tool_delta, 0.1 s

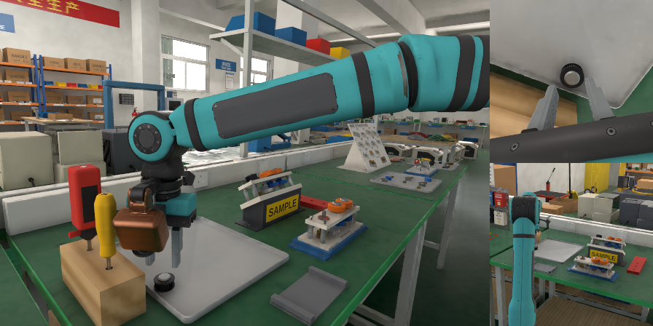R -138 278 489, 0 100 0, 99 0 -10, 37. Camera 340, 1 19 98, 100 -4 0

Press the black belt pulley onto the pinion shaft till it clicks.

R501501500
